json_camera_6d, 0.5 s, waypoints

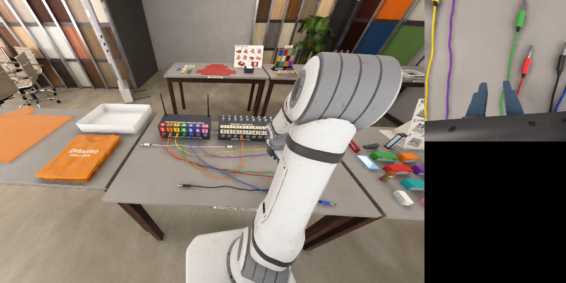R 333 94 721, 33 64 70, 25 66 -71, 24. Base. Camera 1490, 0 -74 -68
{"arm": {"position": [0.333, 0.094, 0.721], "rotation": [0.912, -0.406, -0.058, 0.247, 0.657, -0.712], "gripper": 0.024}, "base": [0.000, 0.000, 0.000]}

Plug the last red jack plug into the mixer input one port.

{"arm": {"position": [0.371, 0.132, 0.683], "rotation": [0.936, -0.188, -0.298, -0.100, 0.670, -0.736], "gripper": 0.024}, "base": [0.000, 0.000, 0.000]}
